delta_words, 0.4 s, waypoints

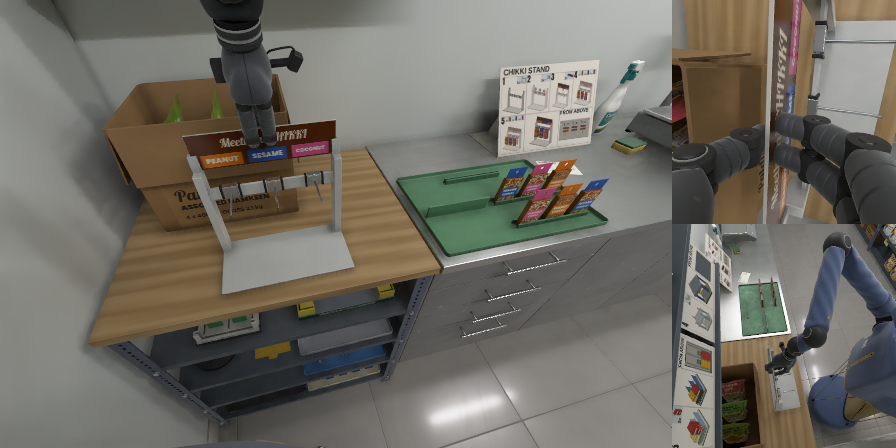R -144 257 506, -7 95 30, 23 31 -92, 0, tips 0 -19 178, 15 1 172, -15 1 172. Base. Camera 553, 0 70 72, 100 0 0

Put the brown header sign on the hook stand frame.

R right 0 open 15t500493499i500510505m500510505 B500500500
